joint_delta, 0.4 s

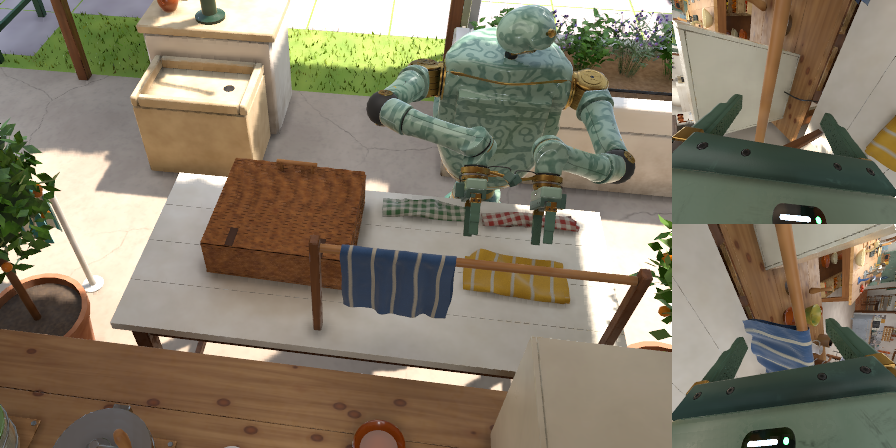R joints 113 25 -94 87 -144 85 134, 657 -102 369, 76 1 -65, 65 -1 76, 110. L joints 88 13 -58 83 70 -111 -1, 659 66 365, 77 -1 -64, -64 0 -77, 110. Torso joints 361. Base. Camera 1699 -282 1474, -68 -10 -73, -14 99 0

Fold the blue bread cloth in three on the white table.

R499499500498501499499501 L500500500499499501499500 B501405500
